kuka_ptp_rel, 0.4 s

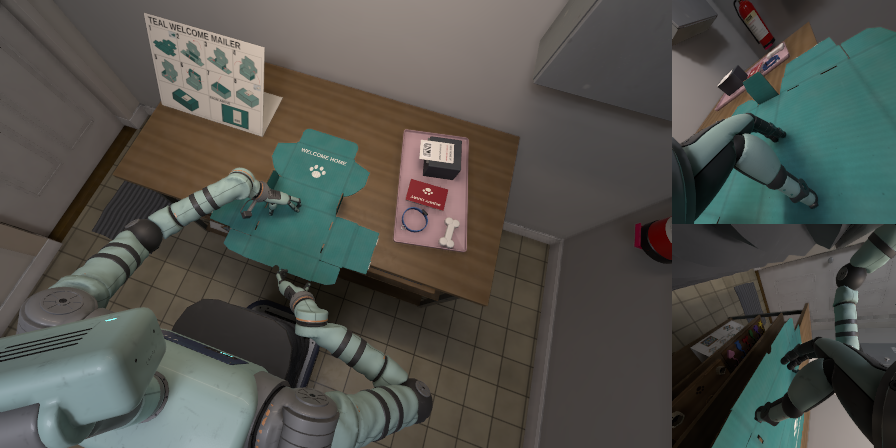R joints 18 51 -59 139 25 -60 4, 299 -82 859, 57 0 -82, 8 100 5, 64, tips 13 1 105, 17 77 106, 3 79 105. L joints 44 25 -40 76 84 -69 -5, 506 49 813, -10 -8 -99, -50 87 -2, 79, tips 13 7 104, 18 -83 106, 3 -86 103. Torso joints 282. Base. Camera 201 -231 1797, 31 10 -95, 33 -94 1

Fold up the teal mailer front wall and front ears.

R: PTP_REL {A1 -14.71, A2 -7.26, A3 -2.44, A4 -10.33, A5 -35.40, A6 16.94, A7 -4.56}
R: GRIP(56.1)
R: SET_thumb({thumb_x 0.0, thumb_y 4.0, thumb_z -0.1})
R: SET_index({index_x -0.1, index_y -3.8, index_z 0.0})
R: SET_middle({middle_x 0.0, middle_y -3.2, middle_z 0.0})
L: PTP_REL {A1 0.07, A2 -0.17, A3 0.02, A4 -0.48, A5 0.05, A6 0.13, A7 -0.38}
L: GRIP(79.0)
L: SET_middle({middle_x 0.1, middle_y 1.0, middle_z 0.6})
